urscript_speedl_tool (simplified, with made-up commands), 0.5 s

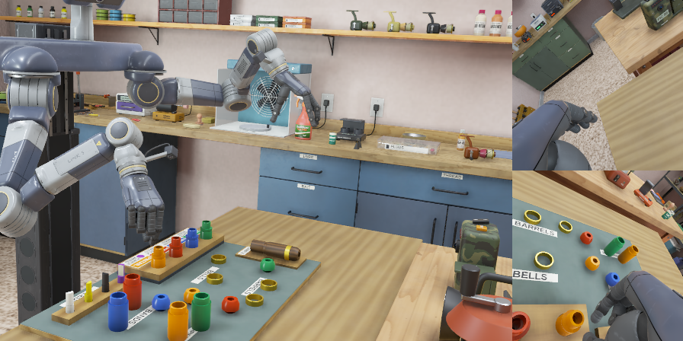R -206 414 1134, 0 100 1, 55 1 -84, 5, tips 16 31 123, 16 59 124, 6 44 73, -10 41 65, -21 39 59. L 116 194 1551, -1 100 0, -95 -1 32, 96, tips 15 12 123, 21 -106 124, 4 -106 125, -13 -107 122, -28 -104 102. Base. Camera 511, 1 22 98, 100 -6 0

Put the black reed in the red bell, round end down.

right: speedl(in_tool([-0.112, 0.062, 0.005, 0.00, 0.02, 0.70]), a=5)
right: rq_move(221)
right: set_thumb([-0.004, -0.030, 0.009])
right: set_index([-0.007, 0.037, 0.011])
right: set_middle([0.000, 0.001, 0.007])
right: set_ring([0.000, -0.003, 0.006])
right: set_little([-0.001, 0.000, 0.005])
left: speedl(in_tool([0.001, 0.000, 0.000, 0.00, 0.00, 0.00]), a=5)
left: rq_move(0)
left: set_thumb([0.000, 0.000, 0.000])
left: set_index([0.000, 0.000, 0.000])
left: set_middle([0.000, 0.000, 0.000])
left: set_ring([0.000, 0.000, 0.000])
left: set_little([0.000, 0.000, 0.000])
set_base([0.000, 0.000, 0.000])
